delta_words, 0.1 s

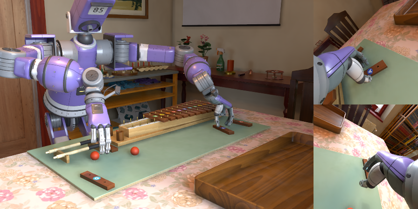R -167 359 942, -1 100 0, 28 1 -96, 36, tips 15 21 124, 23 72 125, 7 72 126, -10 40 66. L 296 405 1358, 0 100 0, -90 0 -44, 35, tips 15 -22 124, 24 -72 125, 6 -72 125, -10 -40 66. Base. Camera 448, 0 23 97, 100 0 0

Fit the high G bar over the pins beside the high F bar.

R left 2 down 5 near 14 cw 9 open 1t500500500i500500500m500500500r500500500 L right 0 tipaway 0 close 1t500500500i500501500m500501500r500499499 B500500500
